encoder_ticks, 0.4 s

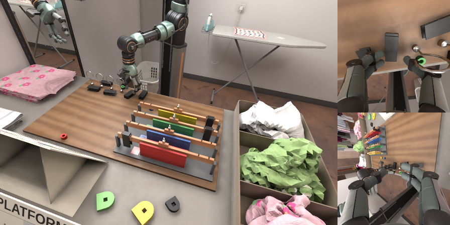R joints 44 -8 52 41 -98 77, 597 4 1116, -14 71 -69, 35 -61 -71, 32, tips 0 -25 145, 12 24 147, -12 24 146. L joints -3 -5 87 -5 -84 106, 397 203 867, 0 0 -100, 27 -96 0, 42, tips 0 30 146, 12 -29 147, -12 -29 146. Torso joints 937. Base. Camera 833 913 1397, -56 -53 -64, -73 69 6
2543,1958,2639,2517,930,2919,32,0,-25,145,12,24,147,-12,24,146,2016,1987,3032,1987,1096,3252,42,0,30,146,12,-29,147,-12,-29,146,937,0,0,2048

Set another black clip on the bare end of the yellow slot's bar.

2544,1958,2638,2517,930,2919,32,0,-25,145,12,24,147,-12,24,146,2022,1990,2996,1990,1128,3255,42,0,30,146,12,-29,147,-12,-29,147,937,0,0,2048
